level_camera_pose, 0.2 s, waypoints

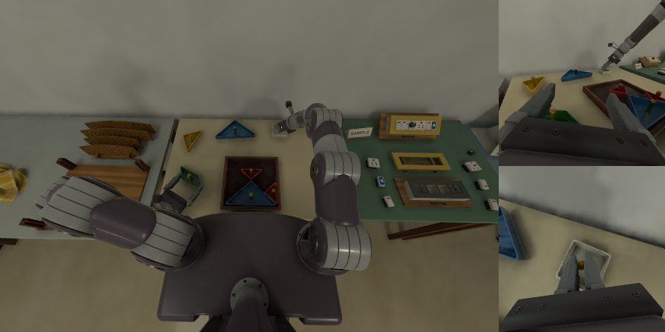R 169 788 674, -28 82 51, 88 0 48, 15. L -245 711 312, 50 7 86, 86 10 -51, 94. Base. Camera 837, 0 88 48, 100 0 0
R542697419472582551588500548015 L439678328550507586586510449094 B500500500

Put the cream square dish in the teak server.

R542693418472582550587500549000 B501501500
